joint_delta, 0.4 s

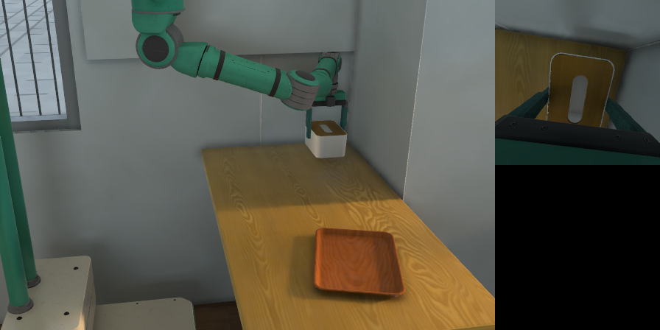R joints 14 71 -84 81 71 -93 -26, 667 269 82, -1 0 -100, 100 0 -1, 121. Camera 40 -1680 804, 15 91 -39, 99 -16 0

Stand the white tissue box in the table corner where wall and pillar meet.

R498485494489484516494496
